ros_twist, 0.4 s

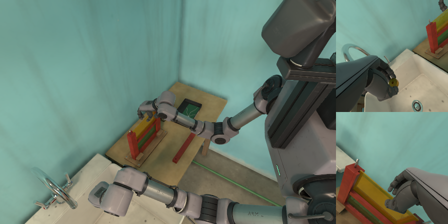R 601 -332 1036, 13 -4 -99, 94 -31 14, 20, tips 15 29 124, 22 64 125, 5 64 125, -11 40 66, -27 38 59. L 633 137 1083, 0 0 -100, -87 50 0, 19, tips 15 -32 124, 22 -67 125, 5 -66 125, -12 -43 56, -28 -40 51. Base. Camera 392 379 1828, 8 -70 -71, -99 -12 1

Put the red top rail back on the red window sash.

right_twist: {linear: {x: -0.087, y: -0.003, z: 0.045}, angular: {x: 0.01, y: 0.04, z: -0.01}}
right_gripper: {position: 0.037}
right_thumb: {thumb_x: 0.000, thumb_y: -0.020, thumb_z: 0.000}
right_index: {index_x: 0.002, index_y: 0.025, index_z: 0.001}
right_middle: {middle_x: 0.000, middle_y: 0.019, middle_z: 0.000}
right_ring: {ring_x: 0.000, ring_y: 0.000, ring_z: 0.000}
right_little: {little_x: 0.000, little_y: 0.000, little_z: 0.000}
left_twist: {linear: {x: 0.000, y: 0.000, z: 0.000}, angular: {x: 0.00, y: 0.00, z: 0.00}}
left_gripper: {position: 0.004}
left_thumb: {thumb_x: 0.000, thumb_y: 0.000, thumb_z: 0.000}
left_index: {index_x: 0.000, index_y: 0.000, index_z: 0.000}
left_middle: {middle_x: 0.000, middle_y: 0.000, middle_z: 0.000}
left_ring: {ring_x: 0.000, ring_y: 0.000, ring_z: 0.000}
left_little: {little_x: 0.000, little_y: 0.000, little_z: 0.000}
cmd_vel: {linear: {x: 0.000, y: 0.000}, angular: {z: 0.000}}
